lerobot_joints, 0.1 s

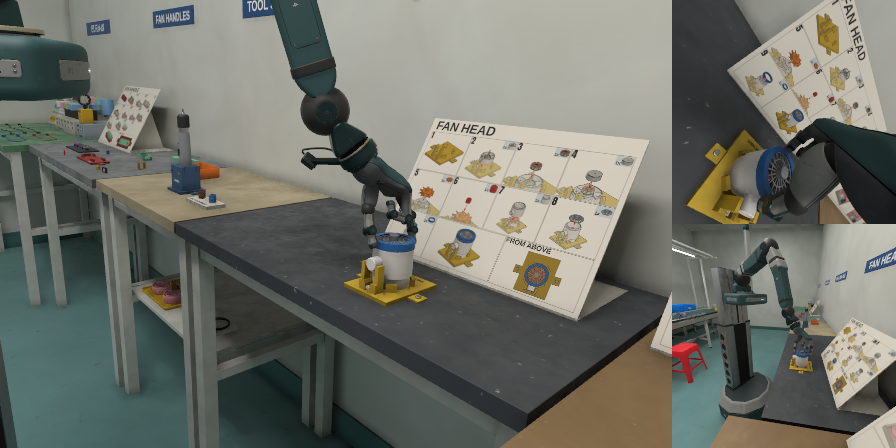R joints 9 61 101 -21 -32, 633 -96 88, 6 -33 -94, 96 27 -3, 43, tips 15 7 124, 15 86 125, 7 44 63. Torso joints 781. Base. Camera 321 -860 343, 26 93 -27, 97 -26 4
{"j1.pos": 9.1, "j2.pos": 60.7, "j3.pos": 101.0, "j4.pos": -21.0, "j5.pos": -31.6, "grip.pos": 45, "thumb_x.pos": 14.7, "thumb_y.pos": 6.6, "thumb_z.pos": 124.4, "index_x.pos": 15.3, "index_y.pos": 86.1, "index_z.pos": 125.4, "middle_x.pos": 6.5, "middle_y.pos": 44.1, "middle_z.pos": 63.1, "t1.pos": 780.9, "forward.pos": 0.0, "left.pos": 0.0, "turn_left.pos": 0.0}

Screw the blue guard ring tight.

{"j1.pos": 9.5, "j2.pos": 60.8, "j3.pos": 100.3, "j4.pos": -19.5, "j5.pos": -25.7, "grip.pos": 29, "thumb_x.pos": 16.1, "thumb_y.pos": 27.8, "thumb_z.pos": 122.4, "index_x.pos": 16.9, "index_y.pos": 63.4, "index_z.pos": 123.3, "middle_x.pos": 6.6, "middle_y.pos": 44.3, "middle_z.pos": 62.7, "t1.pos": 780.9, "forward.pos": 0.0, "left.pos": 0.0, "turn_left.pos": 0.0}
